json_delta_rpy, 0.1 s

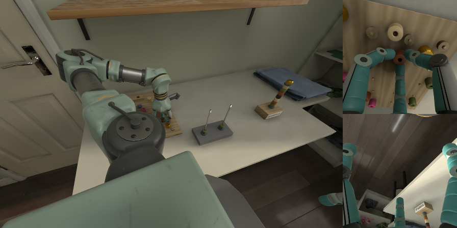R 451 -34 227, 0 0 -100, 0 100 0, 142, tips 0 -82 147, 71 41 147, -71 41 147. L 190 527 31, 0 0 -100, 60 -80 0, 18, tips 0 17 146, 15 -9 146, -15 -8 146. Base. Head 67 46. Camera 55 77 550, 27 64 -72, 92 -38 0

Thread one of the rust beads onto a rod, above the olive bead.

{"left": {"position": {"x": 1.9, "y": -0.8, "z": 10.1}, "grip": 0.02}}
